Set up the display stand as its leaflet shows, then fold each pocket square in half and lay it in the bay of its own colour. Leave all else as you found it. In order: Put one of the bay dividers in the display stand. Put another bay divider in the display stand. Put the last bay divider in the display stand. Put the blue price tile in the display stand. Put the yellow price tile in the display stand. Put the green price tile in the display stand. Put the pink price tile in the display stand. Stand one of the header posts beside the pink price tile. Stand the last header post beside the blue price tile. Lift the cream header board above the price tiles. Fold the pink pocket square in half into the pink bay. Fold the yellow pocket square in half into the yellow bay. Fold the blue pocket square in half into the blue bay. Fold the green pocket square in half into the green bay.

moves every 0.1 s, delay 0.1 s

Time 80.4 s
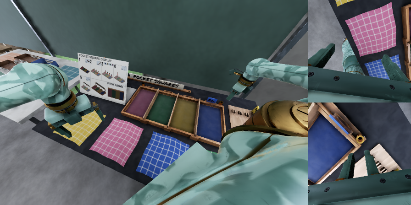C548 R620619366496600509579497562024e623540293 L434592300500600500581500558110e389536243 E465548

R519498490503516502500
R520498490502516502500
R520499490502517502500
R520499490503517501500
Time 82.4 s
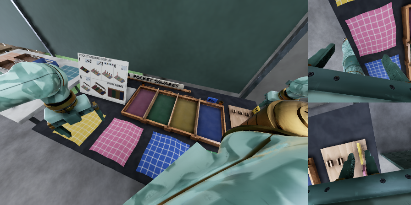C548 R668622352512594532593500464024e627544278 L434592300500600500581500558110e389535243 E465548

hold
R500506500
R500515501
R501521502
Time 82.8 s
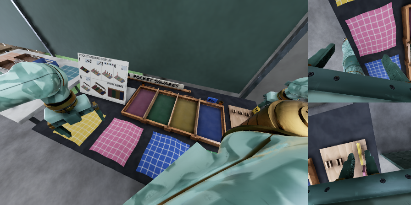C548 R668625353512594532593500464024e627544278 L434592300500600500581500558110e390535243 E465548

R501523502
R501521502
R501517502
R500509501
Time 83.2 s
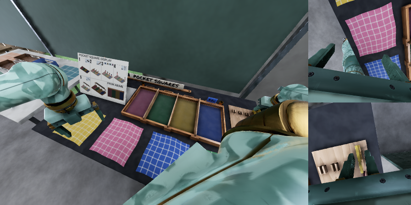C548 R668634353512594532593500464024e625550282 L434592300500600500581500558110e389535243 E465548

R500502500
hold
hold
R500500500500500500476
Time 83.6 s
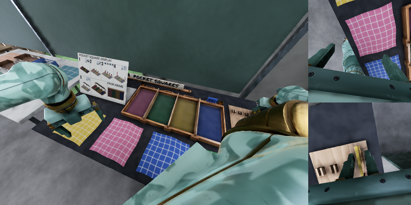C548 R669636354512594532593500464024e624552284 L434592300500600500581500558110e390535243 E465548

hold
hold
R500499499
hold
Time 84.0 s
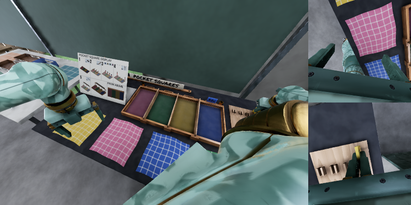C548 R668636354512594532593500464005e624552284 L434592300500600500581500558110e390536243 E465548

hold
hold
hold
hold
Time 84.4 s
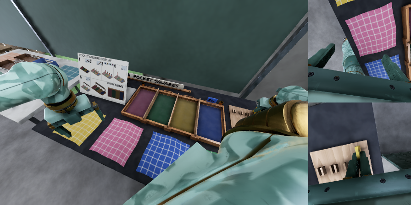C548 R668636354512594532593500464005e624552284 L434592300500600500581500558110e390536243 E465548

hold
R500497500
R500493500
R500488499
R500483499
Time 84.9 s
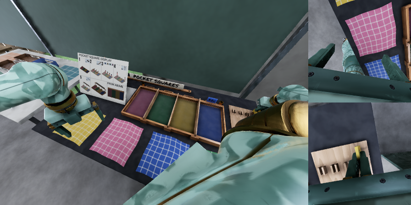C548 R669635354512594532593500464005e625551283 L434592300500600500581500558110e389535243 E465548

R500476499
R499471500
R495468501500499500500
R488469502500496500500
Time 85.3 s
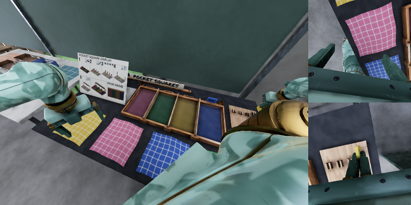C548 R668623354512594532593500464005e626545280 L434592300500600500581500558110e390535243 E465548

R475478505500491500500
R462487508500486501500
R455492509500483501500e501497491
R453494509500482501500
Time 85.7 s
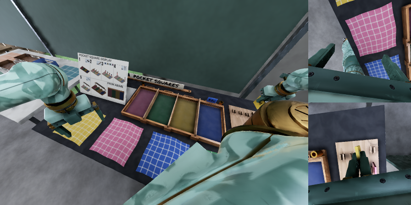C548 R658615356508594533597500476005e627538276 L434592300500600500581500558110e390535243 E465548

R454495511500482501500
R456496512500482500500
R458498513501482500500
R461499514500483501500
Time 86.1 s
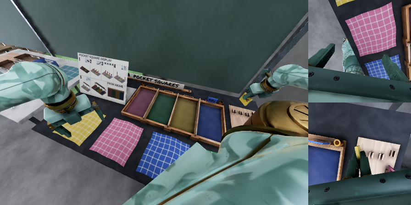C548 R636612362498594534600499507005e627537275 L434592300500600500581500558110e390535243 E465548

R463500515500483501500e498506514
R464500515500482500500e497506516
R464500514500482500500e496504518
R463500514500482501500e496506517
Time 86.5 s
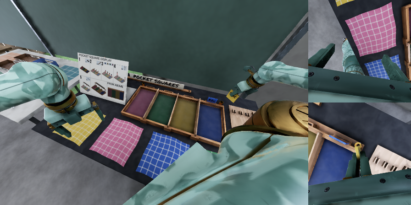C548 R619612368489594532594500533005e626538281 L434592300500600500581500558110e389535243 E465548

R463500515500482501500
R464500514500483500500
R464500513500483500500
R463499514500482500500
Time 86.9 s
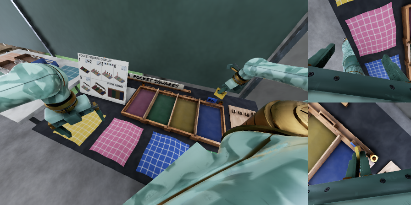C548 R603614375480594528582500557005e624541290 L434592300500600500581500558110e389536243 E465548

R464500514500482500500
R464500514501483500500
R464500514501483500500
R464500514500483500500
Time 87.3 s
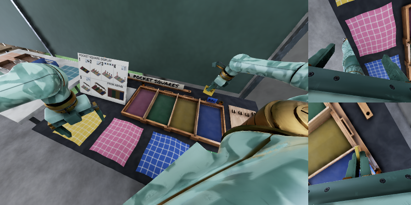C548 R587614381474594522564500577005e619541301 L434592300500600500581500558110e389536243 E465548

R465500514500482500500
R465500514500483500500
R467506512500486500500
R471513510500491500500
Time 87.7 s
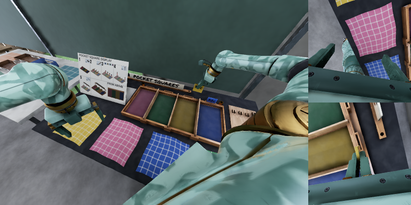C548 R571614387469594514542500591005e611541313 L434592300500600500581500558110e390536243 E465548

R481520507500495501500
R489524504
R496522501501500500500
R499518499
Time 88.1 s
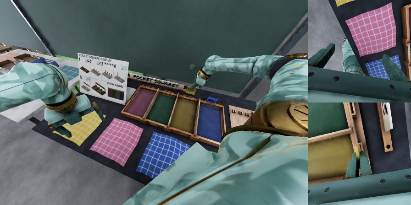C548 R563624390468594512535501593005e604543321 L434592300500600500581500558110e390536243 E465548

R500512499
R500507500
R500503500
hold
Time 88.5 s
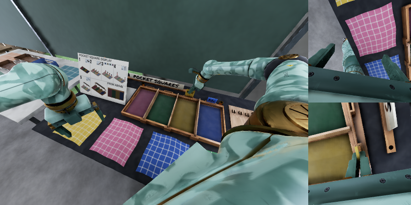C548 R563629390468594512536500593005e602544323 L434592300500600500581500558110e390536243 E465548

hold
hold
R501500499
R501501499
R500502498500501500500
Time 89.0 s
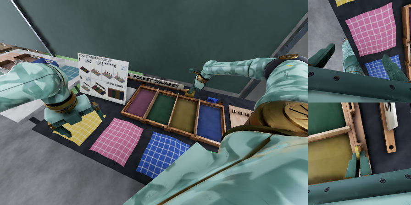C548 R563629390468594512536500593005e602544323 L434592300500600500581500558110e390536243 E465548

R500503499
R500504499
R500504500
R500499500
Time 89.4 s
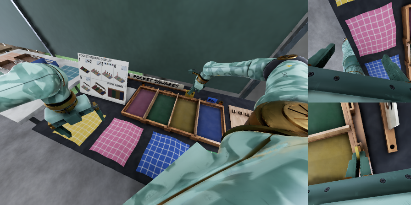C548 R563630390468594513537500593005e602545323 L434592300500600500581500558110e390536243 E465548

hold
hold
hold
hold
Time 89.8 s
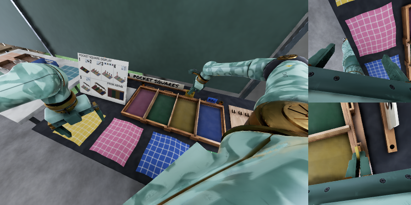C548 R563630390468594513537500593005e602545323 L434592300500600500581500558110e390536243 E465548

R500500499
hold
R500499500
hold
R499501500
R499503500
R500499499
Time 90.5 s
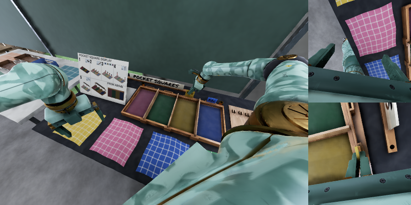C548 R563630390468594513537500593005e602545323 L434592300500600500581500558110e390536243 E465548

hold
hold
hold
hold
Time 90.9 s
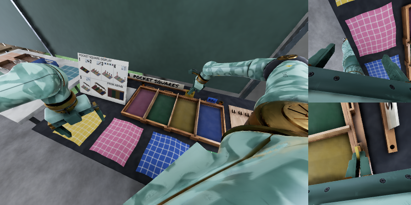C548 R563630390468594513537500593005e602545323 L434592300500600500581500558110e389536243 E465548

R500500500
hold
R500500500
hold
R500501500
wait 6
R499500500
hold
hold
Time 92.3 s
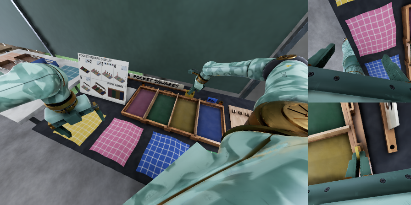C548 R563630390469594513537500593005e602545323 L434592300500600500581500558110e390536243 E465548

hold
hold
R500500500
R500501500
R500503500
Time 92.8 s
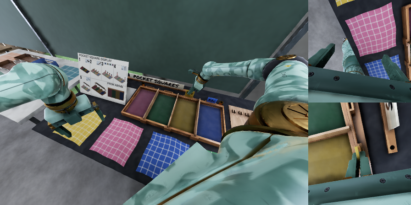C548 R563631390468594513537500593005e601545323 L434592300500600500581500558110e390536243 E465548

R500504499
R500505499
R500505499
R500504500
